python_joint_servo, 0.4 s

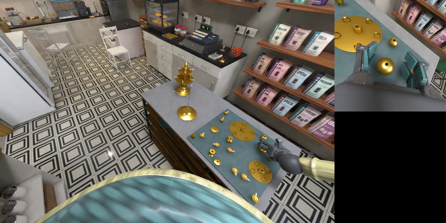R joints 116 58 19 120 -6 44 124, 708 -404 929, 79 0 -62, 1 -100 0, 72. Torso joints 799. Base. Camera 124 30 1646, 62 26 -74, 39 -92 0
arm.servo_j([2.017, 1.011, 0.328, 2.098, -0.100, 0.765, 2.166])
arm.gripper.move(0.072)
torso.move(0.799)
base.move(0.000, 0.000, 0.000)

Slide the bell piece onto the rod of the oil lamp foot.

arm.servo_j([1.944, 0.998, 0.355, 2.066, -0.149, 0.778, 2.209])
